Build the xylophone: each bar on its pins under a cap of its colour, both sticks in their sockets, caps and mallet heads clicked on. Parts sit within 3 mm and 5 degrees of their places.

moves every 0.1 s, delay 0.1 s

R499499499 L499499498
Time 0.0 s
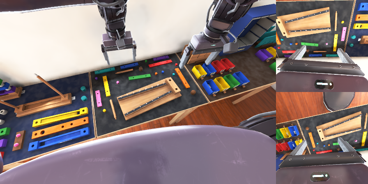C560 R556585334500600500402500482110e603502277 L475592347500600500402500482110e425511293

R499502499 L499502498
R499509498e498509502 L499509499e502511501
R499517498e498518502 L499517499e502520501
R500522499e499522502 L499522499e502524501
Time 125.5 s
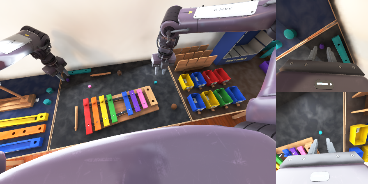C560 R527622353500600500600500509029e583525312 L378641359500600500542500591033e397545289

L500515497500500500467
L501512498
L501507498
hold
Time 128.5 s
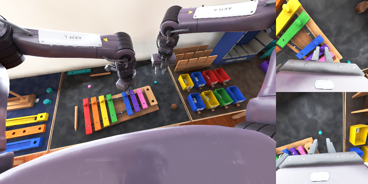C560 R526622353500600500600500509029e582525312 L485630327500600500544500590017e423531300

L504503498
hold
hold
hold
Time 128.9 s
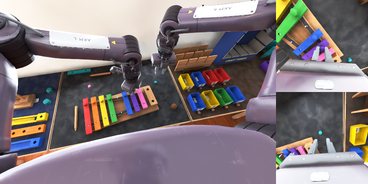C560 R526622353500600500600500509029e582525312 L487631326500600500544500590017e425532300

hold
hold
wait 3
L497499499
hold
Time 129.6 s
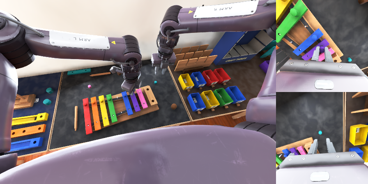C560 R526622353500600500600500509029e582525312 L487631326500600500544500590017e425532300

hold
L499500499
hold
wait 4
L500502498
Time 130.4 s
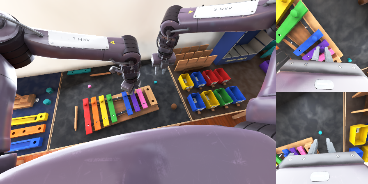C560 R526622353500600500600500509029e582525312 L487631326500600500544500590017e424532300

L500506498
L500508499
L500508499
L499505499
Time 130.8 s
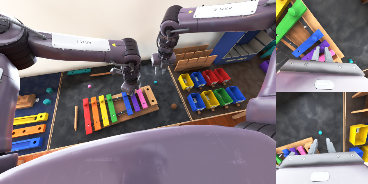C560 R526622353500600500600500509029e582525312 L487634326500600500544500590017e424533300

hold
hold
hold
L500503499
L500507499
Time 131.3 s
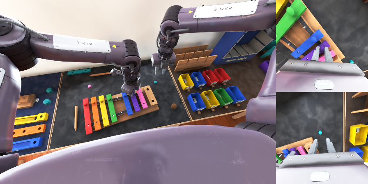C560 R526622353500600500600500509029e582525312 L487635326500600500544500590017e425534300

L499507498
L499507499500500500513
L499505499
L499502499
